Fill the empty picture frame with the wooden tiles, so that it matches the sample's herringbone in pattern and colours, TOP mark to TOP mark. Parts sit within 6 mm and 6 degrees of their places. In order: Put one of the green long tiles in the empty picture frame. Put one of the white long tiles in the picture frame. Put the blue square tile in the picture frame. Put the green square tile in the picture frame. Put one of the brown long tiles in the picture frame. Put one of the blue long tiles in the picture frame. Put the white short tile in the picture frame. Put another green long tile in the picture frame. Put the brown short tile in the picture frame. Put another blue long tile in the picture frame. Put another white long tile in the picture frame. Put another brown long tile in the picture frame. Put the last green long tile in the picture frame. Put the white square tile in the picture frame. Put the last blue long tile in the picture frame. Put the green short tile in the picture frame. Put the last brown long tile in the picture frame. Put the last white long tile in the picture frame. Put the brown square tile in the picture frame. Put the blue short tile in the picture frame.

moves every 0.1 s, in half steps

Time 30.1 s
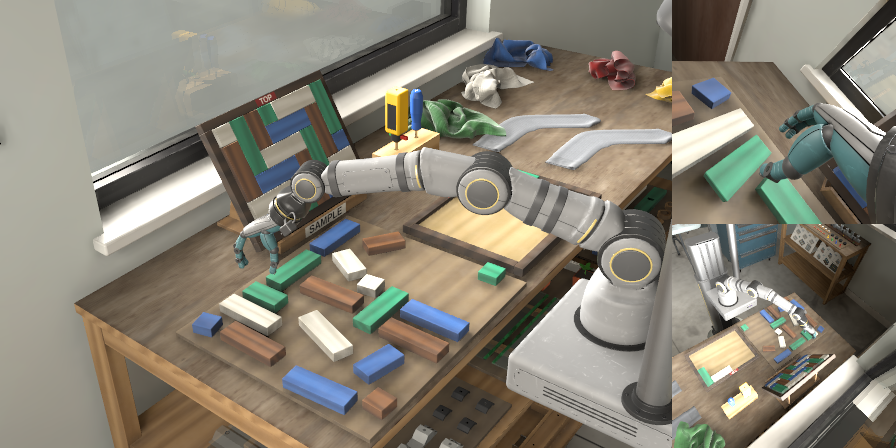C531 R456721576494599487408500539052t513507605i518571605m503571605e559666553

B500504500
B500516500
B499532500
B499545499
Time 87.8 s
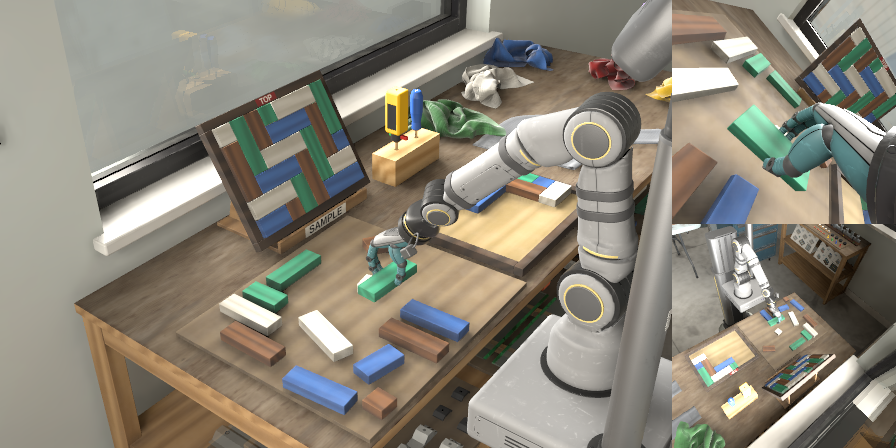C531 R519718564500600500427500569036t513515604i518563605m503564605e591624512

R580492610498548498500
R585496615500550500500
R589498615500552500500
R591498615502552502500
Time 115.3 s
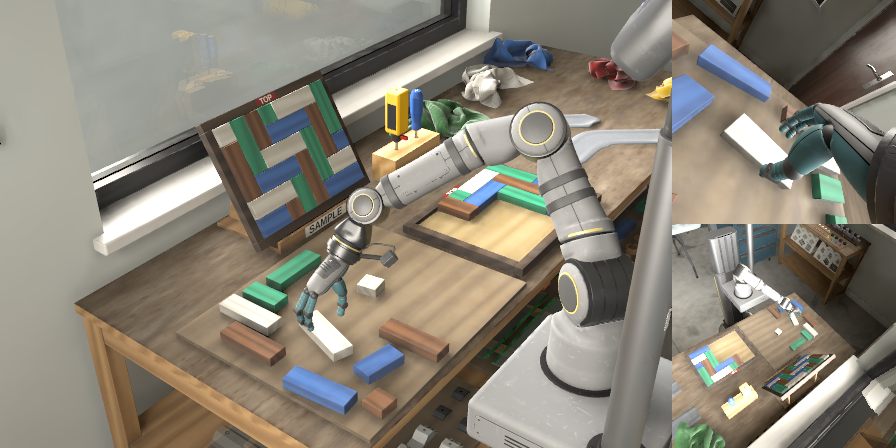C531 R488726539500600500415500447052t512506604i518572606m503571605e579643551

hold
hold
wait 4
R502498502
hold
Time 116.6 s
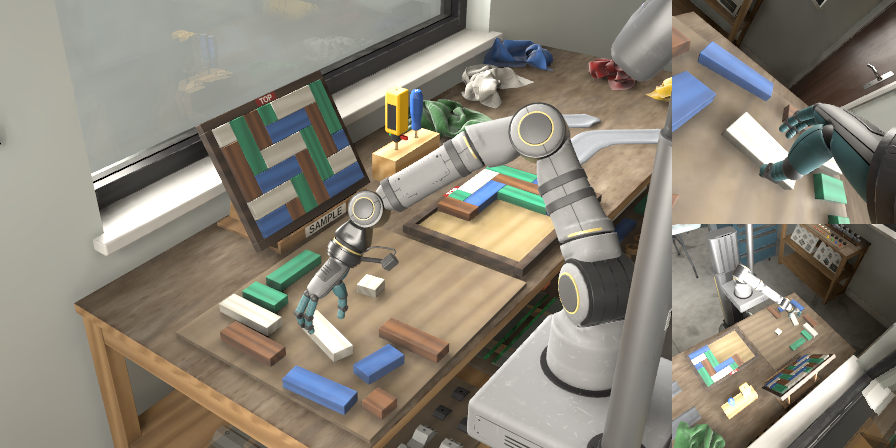C531 R489727540500600500415500447052t512506604i518572606m503571605e579644551

R500536500t500503500i500498500m500497500
R500526500t500509500i500492500m500492500
R500516500t500512500i500489500m500489500
Rt500502500i500499500m500499500
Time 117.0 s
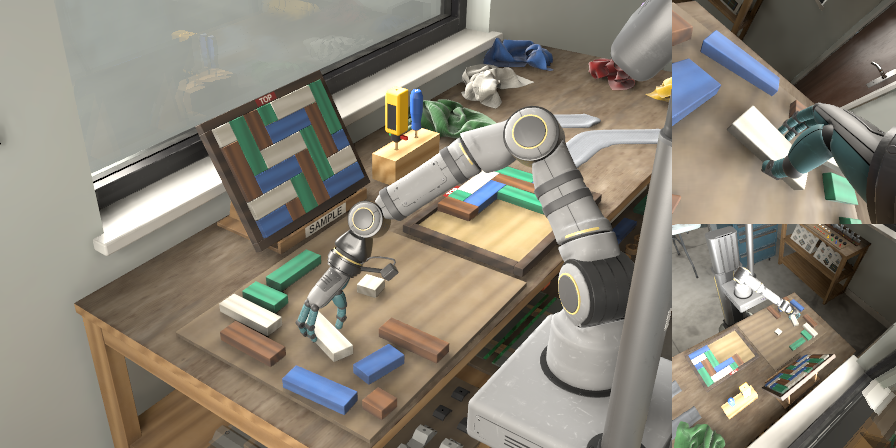C531 R489732539500600500415500447039t513513604i518565606m503565605e577646553

R500502502t501506499i500498499m500499499
Rt501511498i499495499m500498499
Rt501514498i499492499m500495499
Rt501512498
Rt501513498i500491499m500494499
R500496500
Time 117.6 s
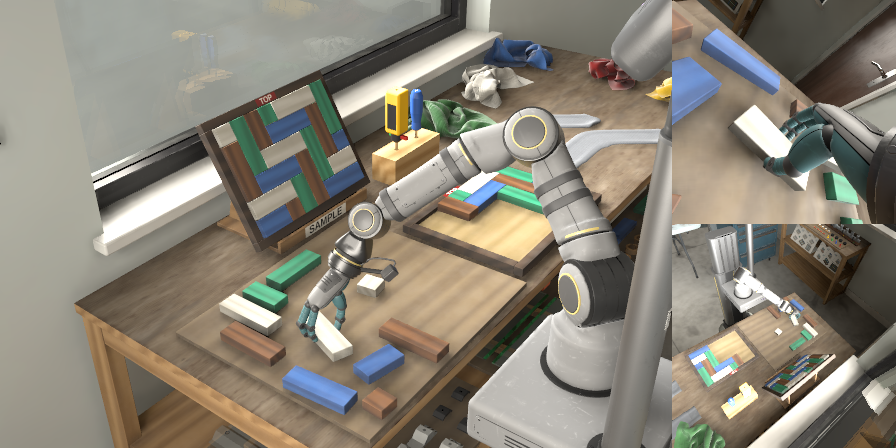C531 R489732540500600500415500447037t513515604i518565605m503565605e577646553

R500474500t500513498
R503448504
R517418518500506500500
R533408538498512502500
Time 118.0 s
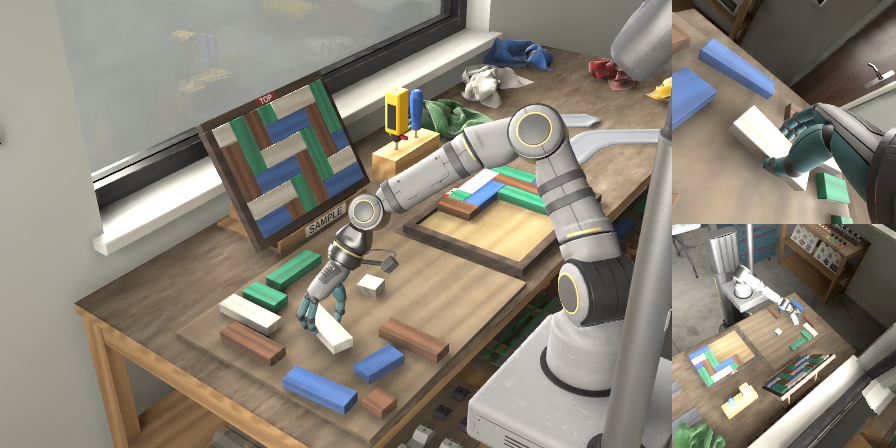C531 R489726540500600500415500448036t512515604i518564605m503564605e579643551

R559426564499522504500
R581456588497530505500
R595482604497534506500
R600494611497536506500
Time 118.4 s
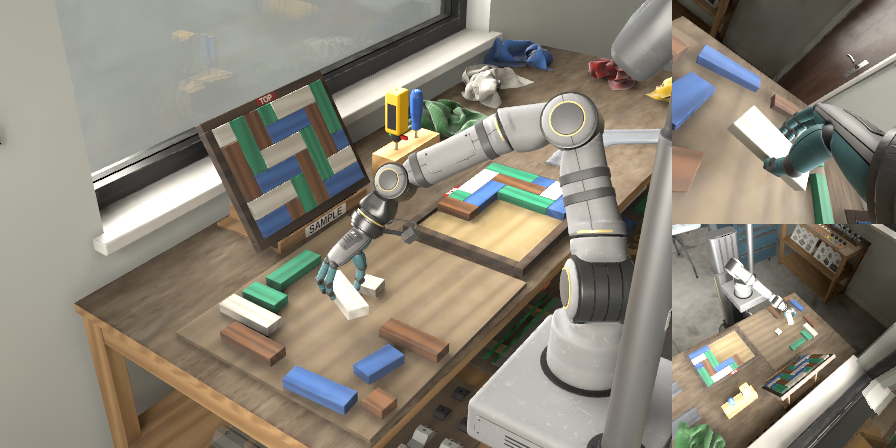C531 R499717552497600499408497460036t512515604i518564605m503564605e592638548

R602498613497538506500
R603500615497538506500
R605500615497538508500
R605502615499538508500
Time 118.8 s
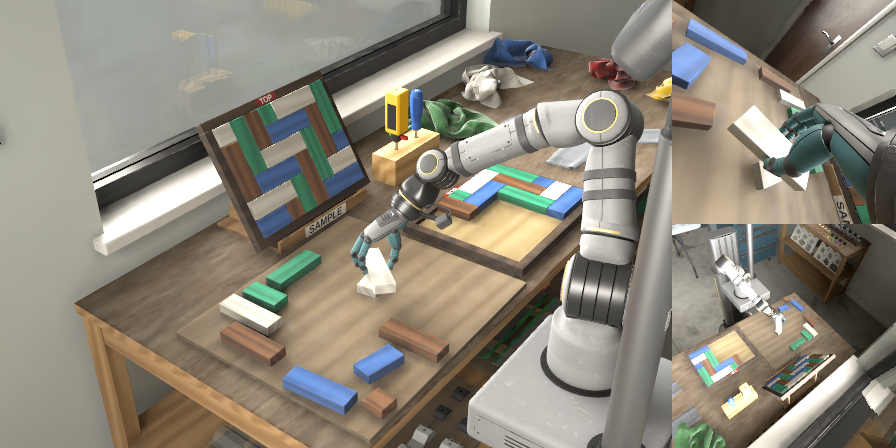C531 R515717569492600498403492479036t512515604i518564605m503564605e606637547

R604500613499538508500
R602500613499538506500
R602500613499538506500
R602500613501538508500
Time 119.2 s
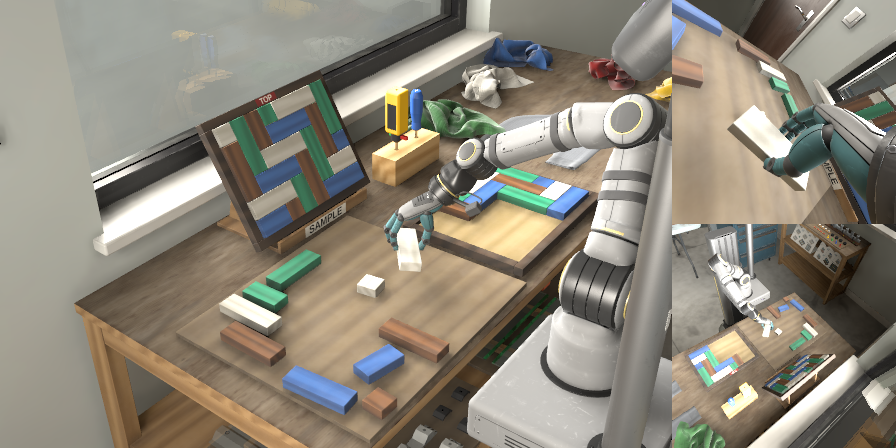C531 R531717587488599500401488500036t512515604i518564605m503564605e617639545

R602500613501538508500
R602500613503540508500
R602500613503540508500
R602500613503540508500
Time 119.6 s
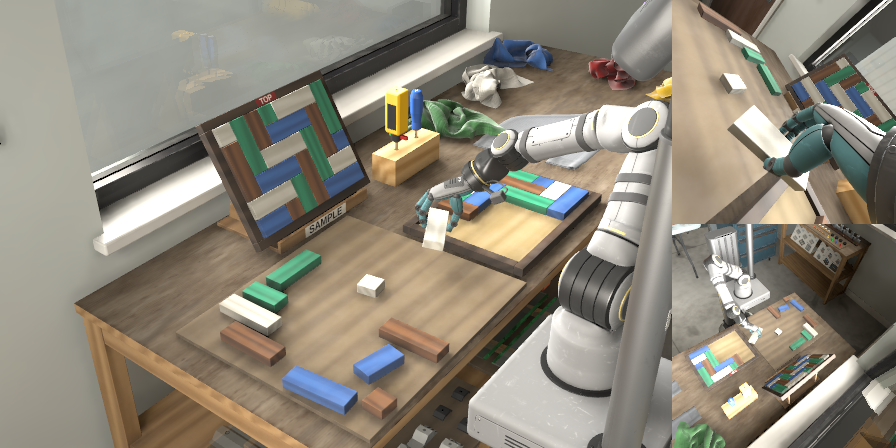C531 R547717605483599504404483520036t512515604i518564605m503564605e624643545

R602500613503538508500
R602500613503538506500
R602500611503538506500
R602500611505538505500
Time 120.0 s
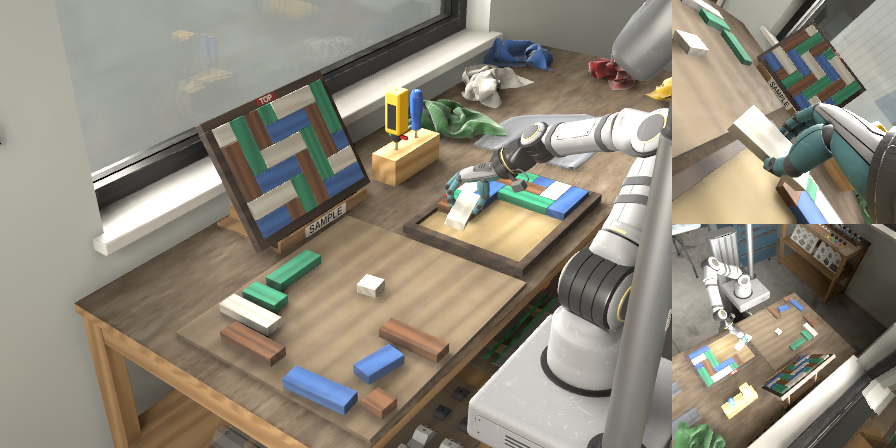C531 R563717623481598508410479539036t512515604i518564605m503564605e629647546

R602502611505538507500
R597508606505538507500
R576526584505530505500
R552540557502520502500
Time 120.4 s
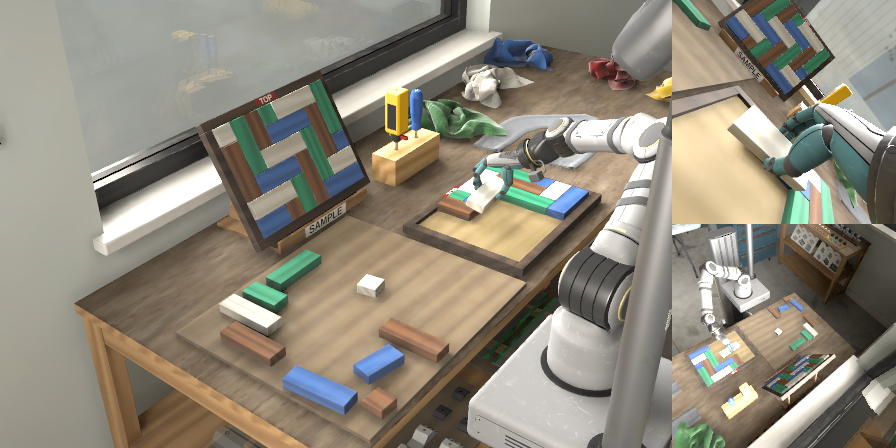C531 R578718639479597514421475556036t512515604i518564605m503564605e632653550

R526536531502512500500
R512524514
hold
hold
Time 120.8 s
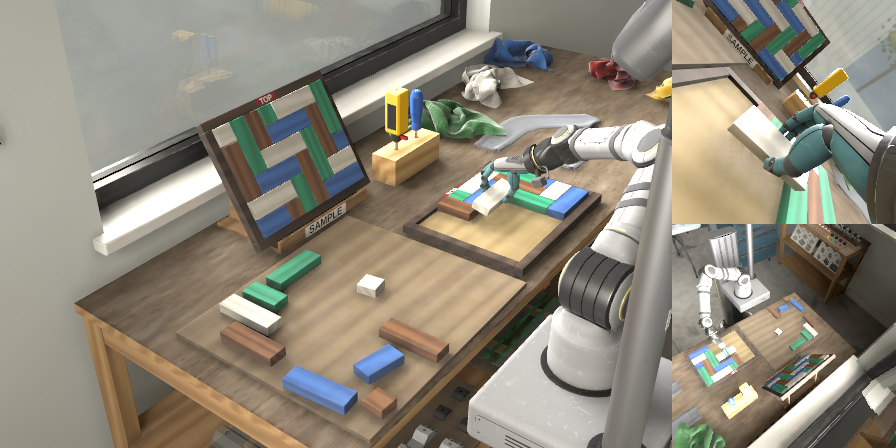C531 R582723643480597516424474559036t512515604i518564605m503564605e632656552

hold
hold
R498498500
hold
hold
R496498499
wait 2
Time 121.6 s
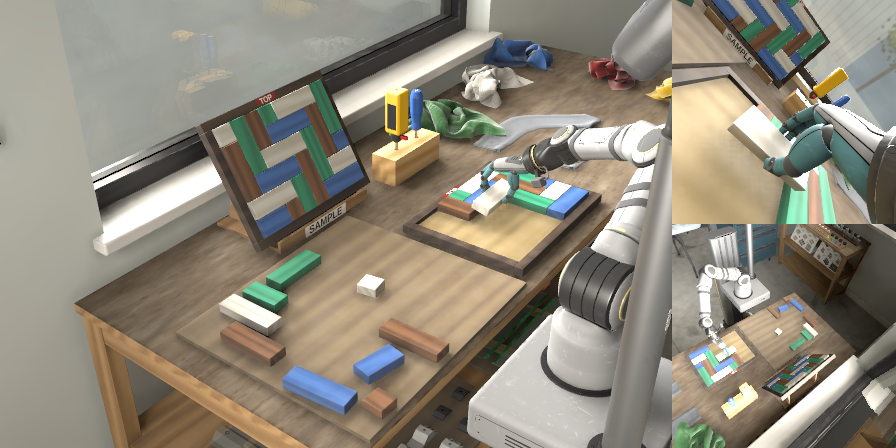C531 R581723643480597516424474559036t512515604i518564605m503564605e632656552

hold
hold
R498514500500500502500
R498530502500502502500
R499540504
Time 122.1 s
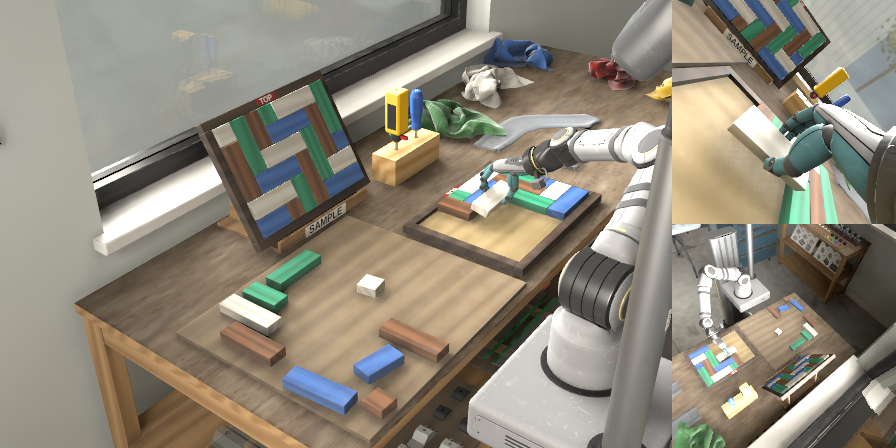C531 R581724643479596517424474559036t512515604i518564605m503564605e633657552

R501538506
R503528506
R503522506t501510498i500494499m500496499
Rt500503500i500498500m500499500
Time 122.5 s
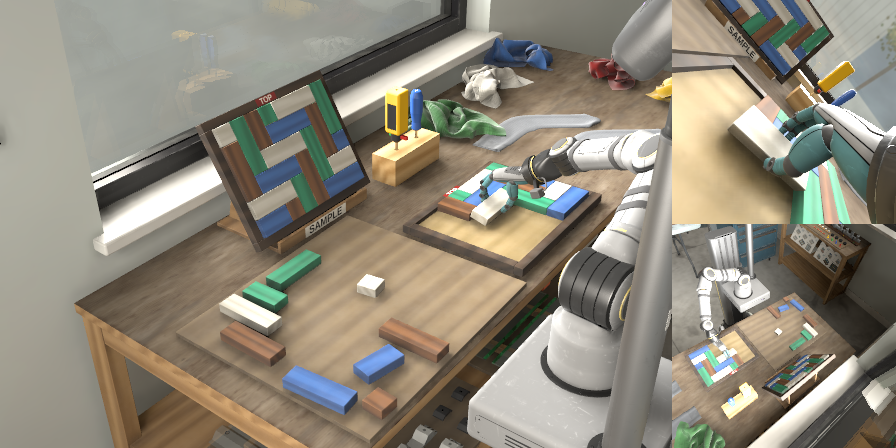C531 R582730644479596517425473560037t512515604i518564605m503564605e633661554

R500508502t500499500i500501500m500501500
R498504502t500499500i500501500
R496500503t500499500i500502500m500502500
R491500507t500498500i500502500m500503500
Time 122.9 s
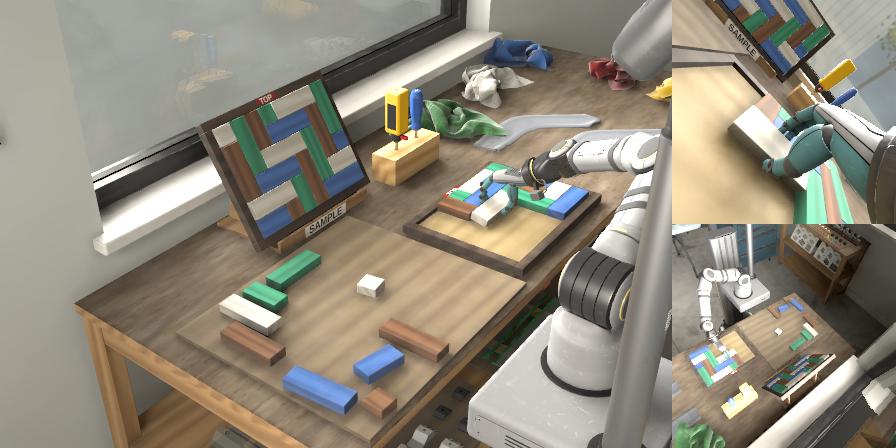C531 R582731644479596517425473560040t512513604i518566606m503566605e633661554

R487498510t500494500i500505500m500505500
R485498510t500495500
R485498510
R489500508
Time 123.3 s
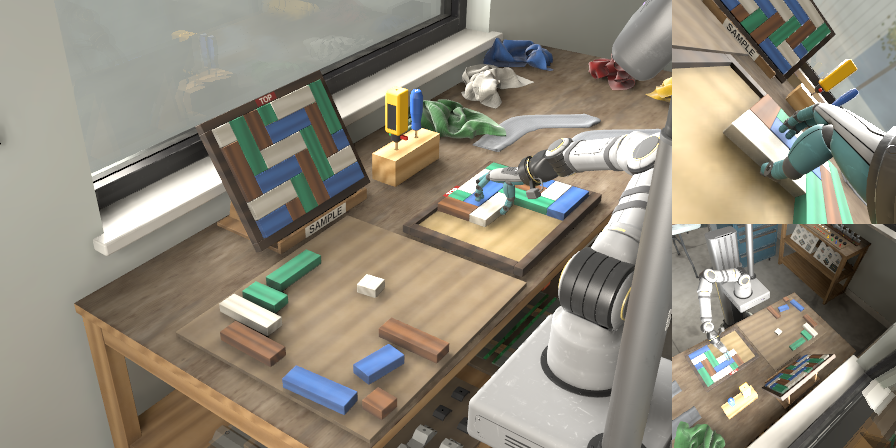C531 R580731646479596516425473560050t512508604i518570606m503570605e632662556

R493500505
hold
Rt501502500
Rt501503500
hold
R498496500t501504500
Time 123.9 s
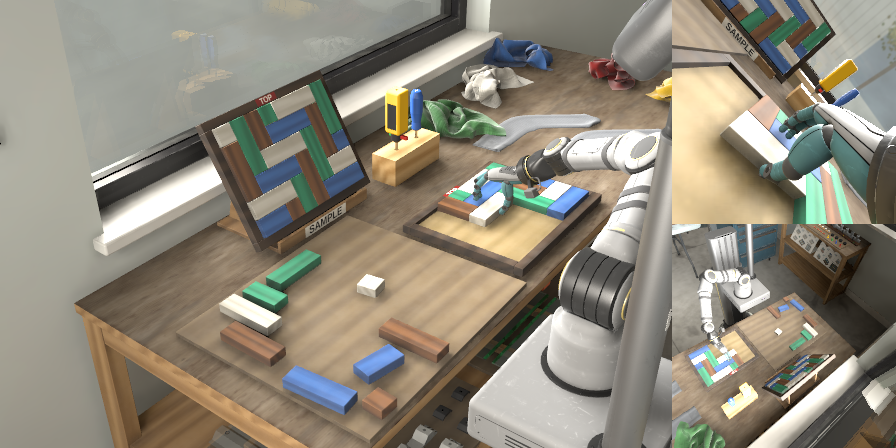C531 R579731646479596517425473560052t513506604i518571606m503571605e631662556

R500476498
R497452494i500501500m500501500
R472436476500490500500
R443438455498480498500
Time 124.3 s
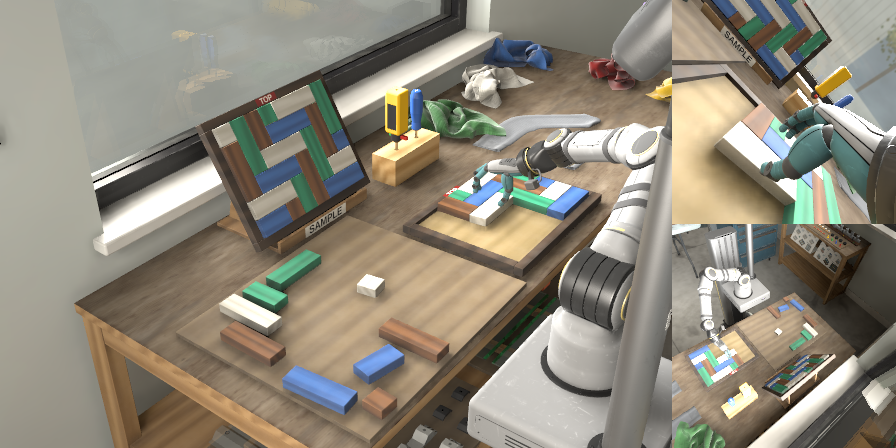C531 R578724645479596516423473558050t513509604i518571606m503571605e631658554

R412456433497470496500t500499500
R394476420495464495500
R383490411495462495500
R380496410497460492500
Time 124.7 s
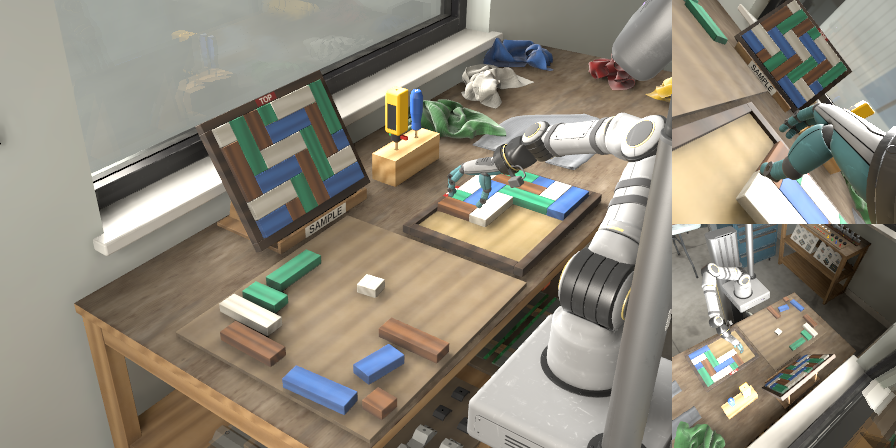C531 R562720632479597511413477544051t513508604i518571606m503571605e627652553

R380498408497460492500
R380500406497458492500t500499500
R380500406497458494500
R382500403497458494500
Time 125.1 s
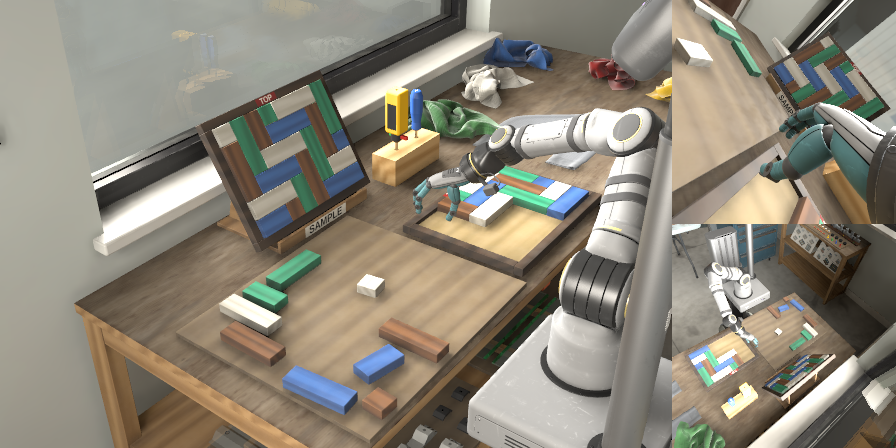C531 R543720617481598505405481524051t513507604i518571606m503571605e621649553

R384500403497458494500
R383498401499458494500
R383498401499460492500
R385498401499460492500
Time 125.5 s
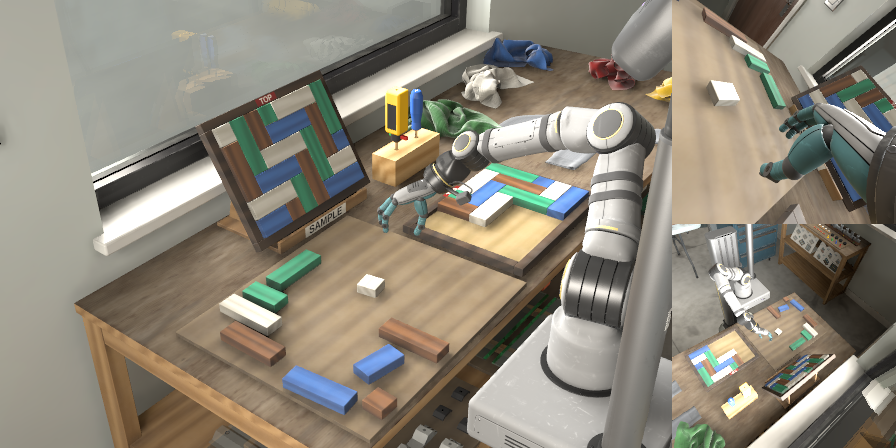C531 R525720602484599500401484502052t513507604i518571606m503571605e613648556

R385498399499460492500
R387500399501458494500
R387500397501458494500
R389500396501458494500
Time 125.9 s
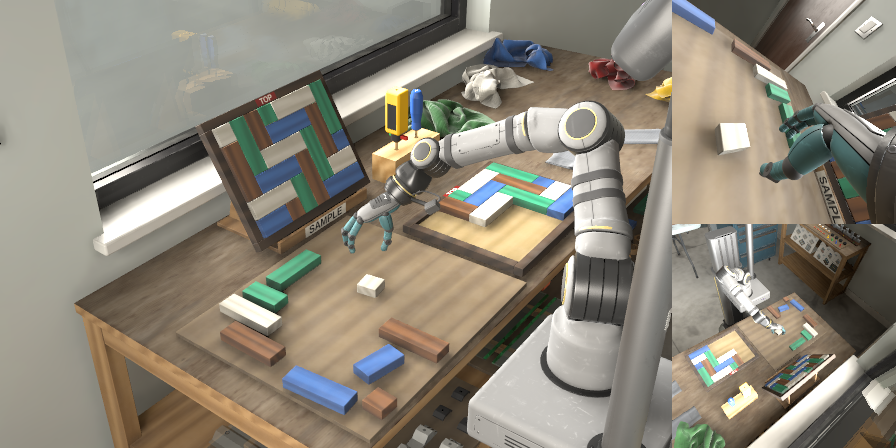C531 R507720586489599498403488480052t513507604i518571606m503571605e602647558

R388498394501458494500
R390498394501458494500
R390498392503460494500
R392500392503460495500
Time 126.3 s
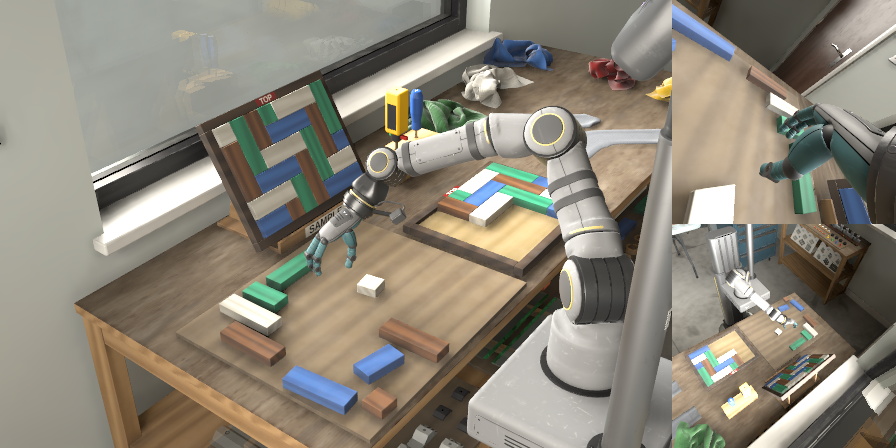C531 R490719569493600497409492458052t513507604i518571606m503571605e587649559

R392500390503460495500
R394500389503458495500
R396498389503458495500
R398500387505458495500
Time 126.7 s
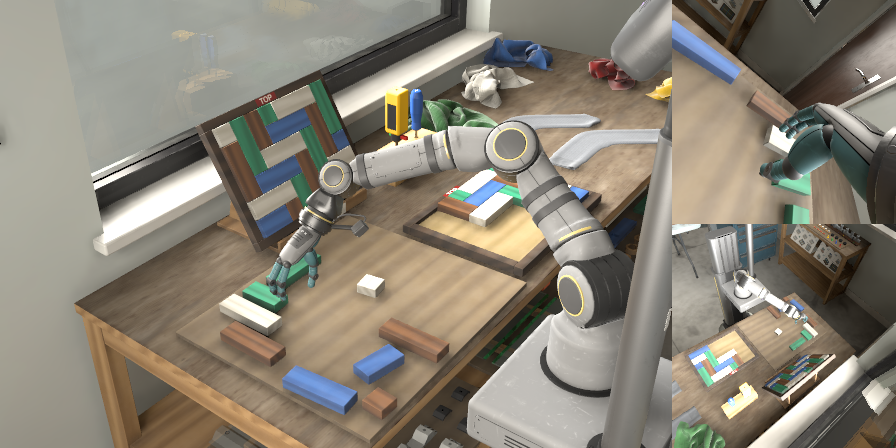C531 R474719552497600497421496439052t513507604i518571606m503571605e570654556

R398502387505460495500
R402510392505462495500
R424528416504470497500
R450544444502480498500
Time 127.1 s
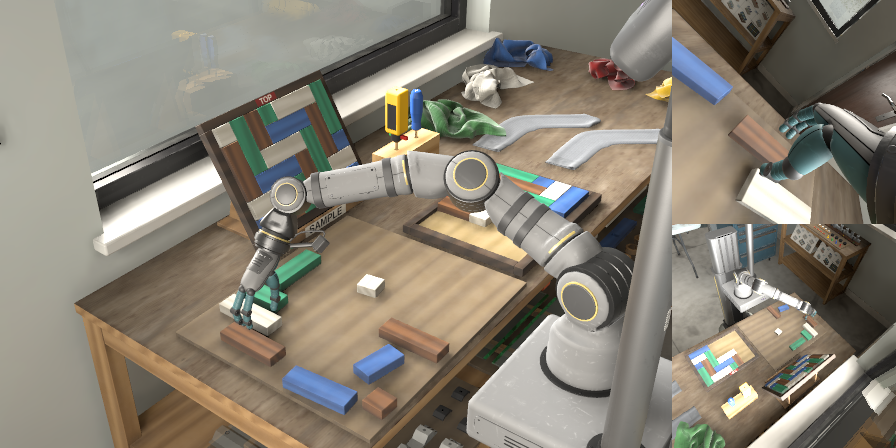C531 R459722537500600499434500425052t513507604i518571606m503571605e552663548

R476538471502488500500
R490524487
hold
hold
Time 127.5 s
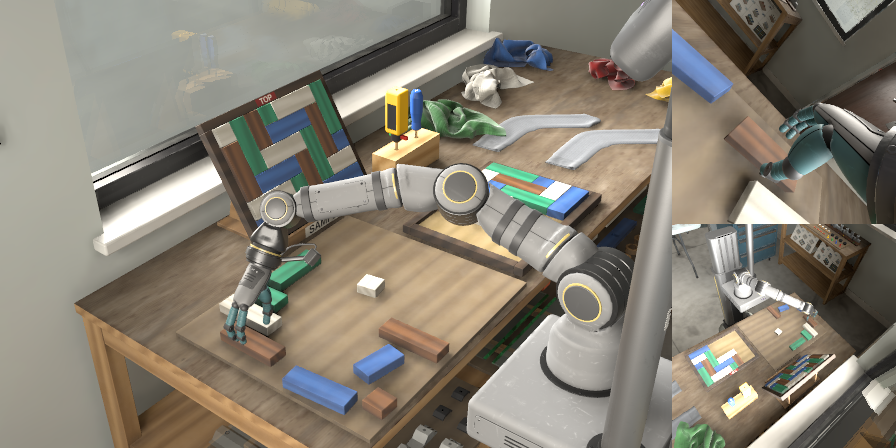C531 R457726534500600500437500422052t513507604i518571606m503571605e548668545

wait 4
R502498502
R504498501
hold
hold
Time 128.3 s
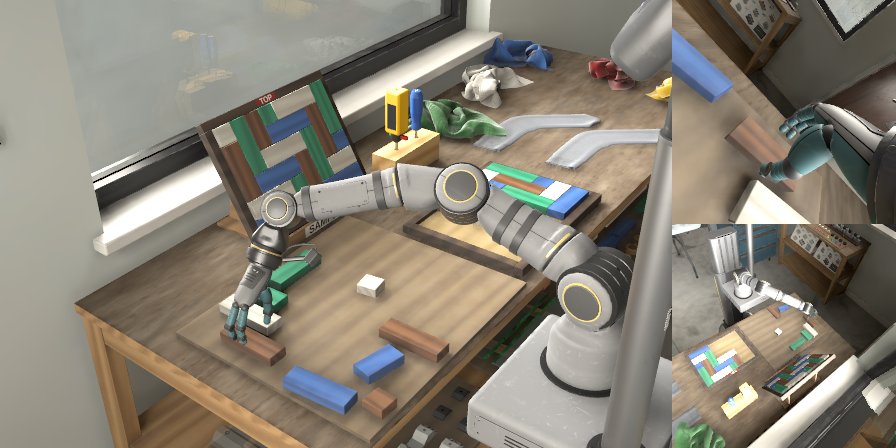C531 R458726534500600500437500422052t513507604i518571606m503571605e548667546

hold
hold
R498512500
R494524501
R494534501
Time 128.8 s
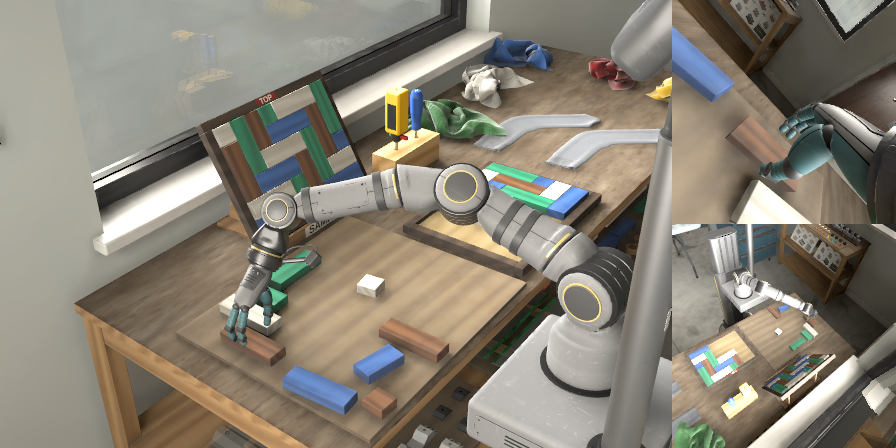C531 R457727534500600500437500422052t513507604i518571606m503571605e548668546

R496534501t500503500i500498500m500497500
R500526500t500509500i500492500m500492500
R500516500t500511500i500489500m500489500
Rt500504500i500498500m500499500
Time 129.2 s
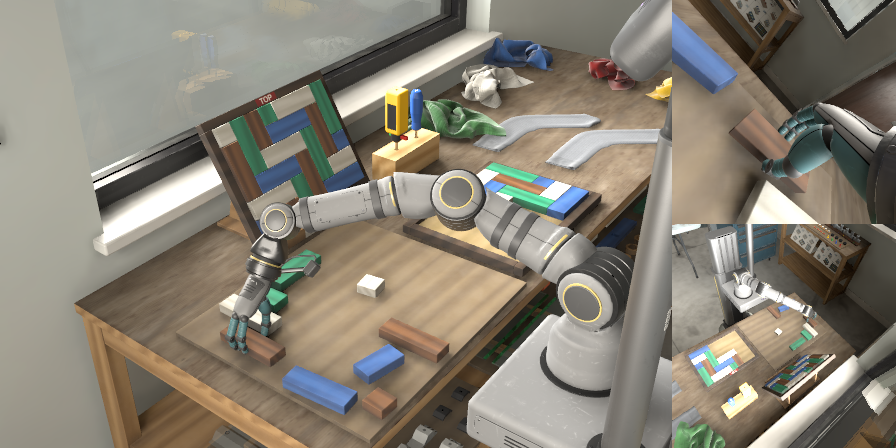C531 R457732534500600500437500422039t513514604i518565606m503565605e547670546

Rt500508499i500497499m500499499
R502502502t501513498i499494499m501498499
Ri499493499m501496499
Rt501513498i499491499m500494500
hold
R500496502t501513498m500494499
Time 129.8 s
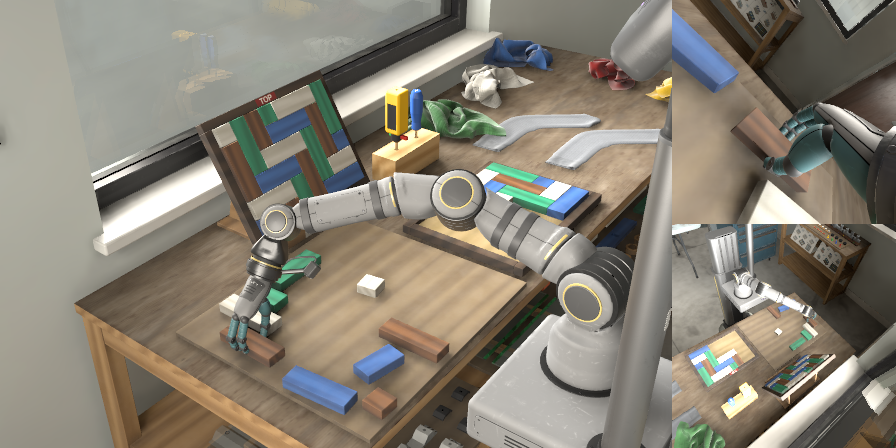C531 R457732534500600500437500422036t513515604i517564605m503565605e547671546

R500474502
R503446504
R512416511500508500500
R523404519502520500500
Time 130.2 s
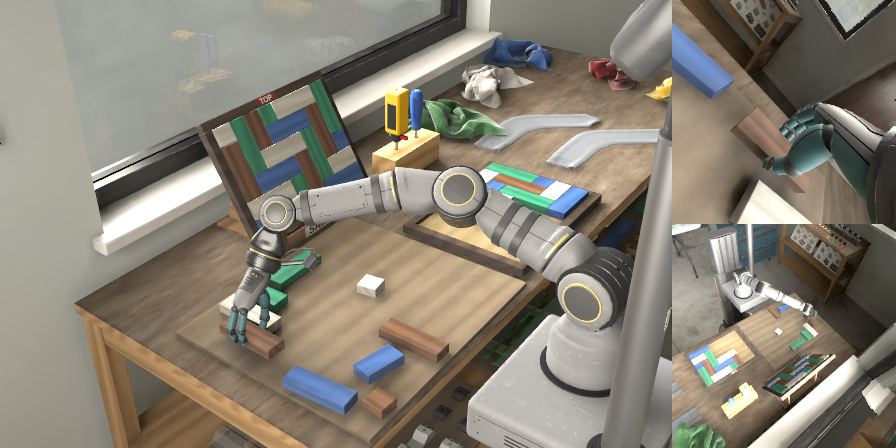C531 R457726534500600500437500423036t513515604i517564605m503564605e548668545

R539424533502532498500
R550456542503542495500
R557482551503550495500
R562494552503552495500
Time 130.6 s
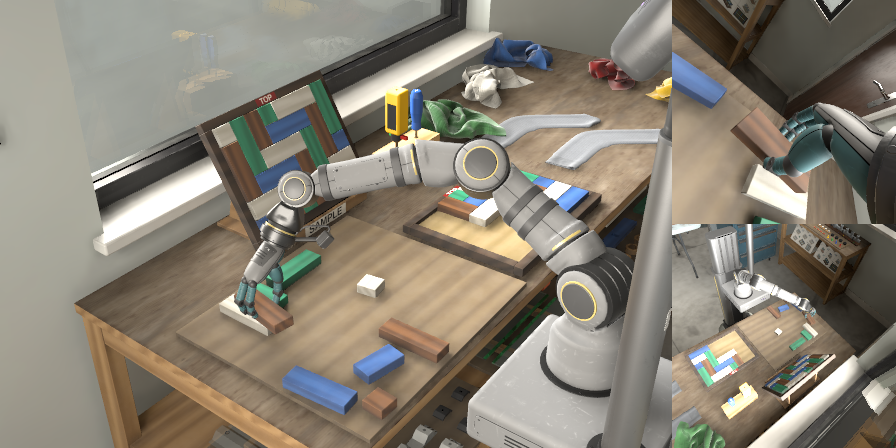C531 R463717540502600502423502437036t513515604i517564605m503564605e557655548

R562498554501554496500
R562500554501554494500
R562500554501554494500
R562500554501552494500
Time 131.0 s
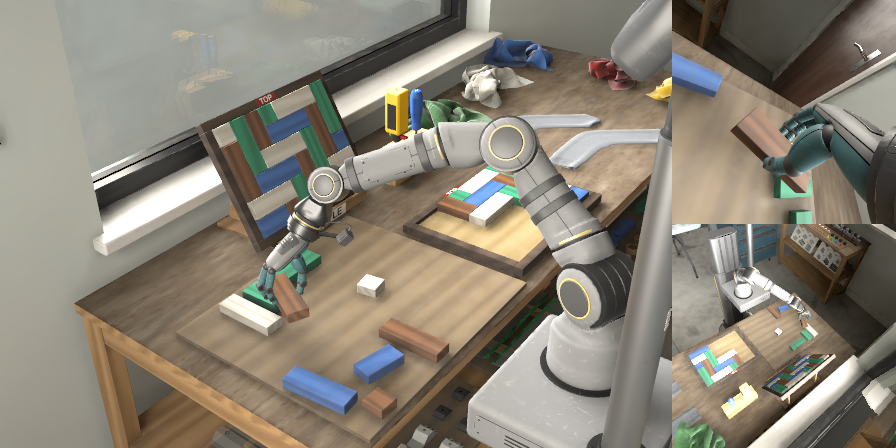C531 R473717548505600502408505462036t513515604i517564605m503564605e567645546

R562498554501552494500
R560498554501552494500
R560498554501554494500
R562500556501554494500
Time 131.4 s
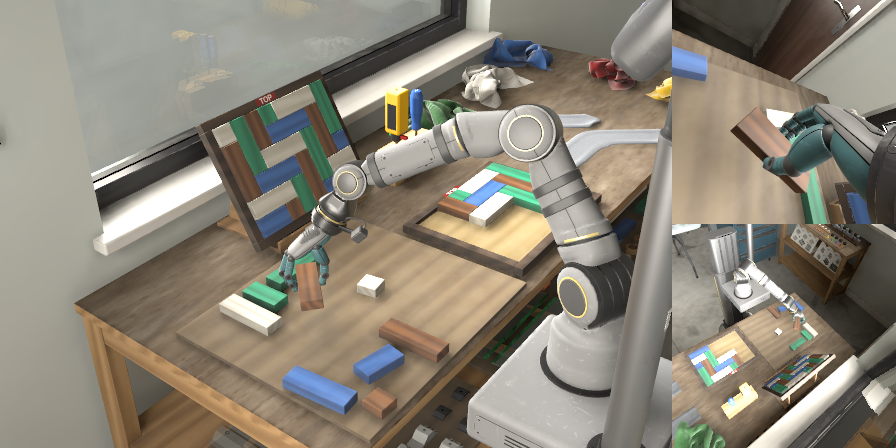C531 R482717556508600501401508489036t513515604i517564605m503564605e574638541

R565500558501554494500
R566498557499554496500
R568498557499554496500
R570498557500554498500
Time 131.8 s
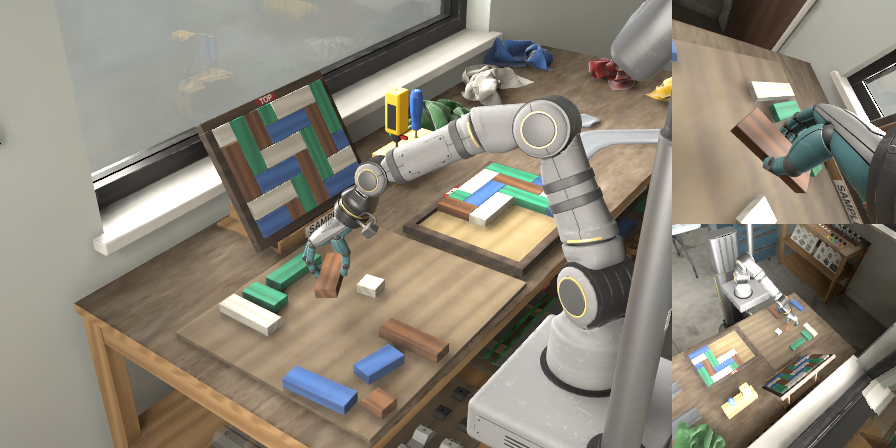C531 R493717565510599498402511519036t513515604i517564605m503564605e578633535

R573498559500552498500
R573498559500552498500
R575498560500554500500
R577500562500554500500
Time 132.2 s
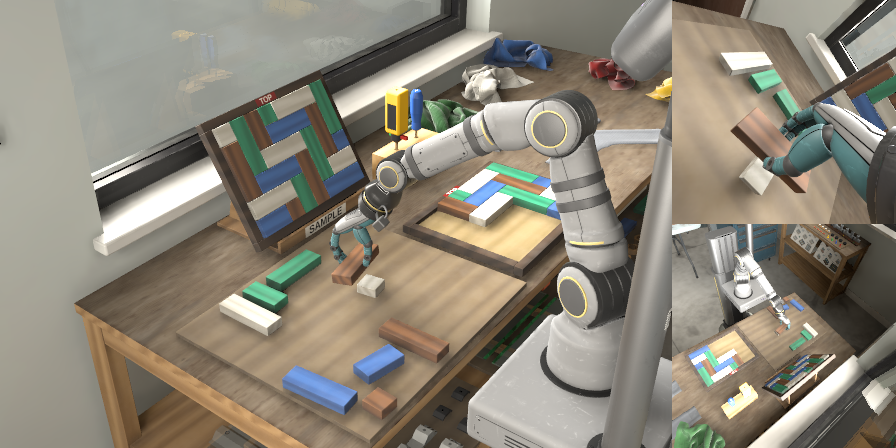C531 R504717574510599494412511545036t513515604i517564605m503564605e581629530

R579500562502554500500
R583500563502554500500
R585498563502554502500t500514498i501492499
R585498563502554502500
